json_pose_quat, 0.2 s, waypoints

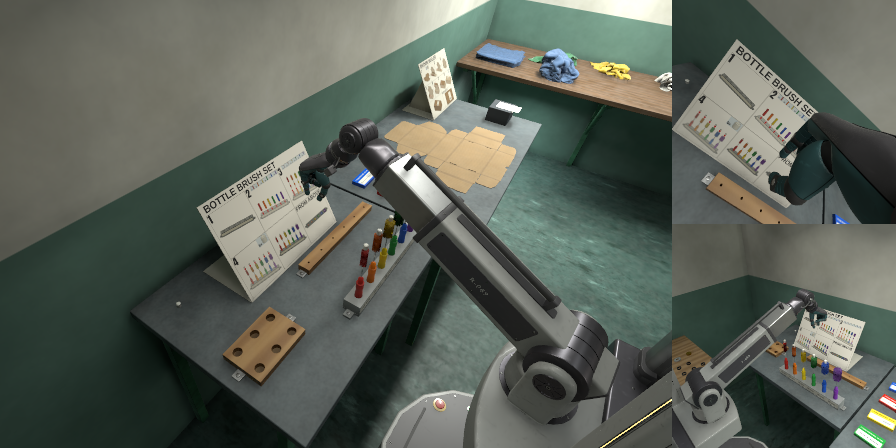R 706 -56 261, -1 -1 -100, 100 2 -1, 9, tips 15 28 122, 15 67 123, 6 37 87, -8 31 78, -18 32 71. Base. Camera 225 592 874, 39 -64 -66, -82 -57 6
{"arm": {"position": [0.706, -0.056, 0.261], "rotation": [0.001, -0.700, -0.714, 0.006], "gripper": 0.009, "thumb": [0.015, 0.028, 0.122], "index": [0.015, 0.067, 0.123], "middle": [0.006, 0.037, 0.087], "ring": [-0.008, 0.031, 0.078], "little": [-0.018, 0.032, 0.071]}, "base": [0.000, 0.000, 0.000]}

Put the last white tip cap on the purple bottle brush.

{"arm": {"position": [0.743, 0.031, 0.251], "rotation": [0.001, -0.700, -0.714, 0.003], "index": [0.016, 0.067, 0.123], "middle": [0.006, 0.036, 0.086], "little": [-0.018, 0.032, 0.070]}}
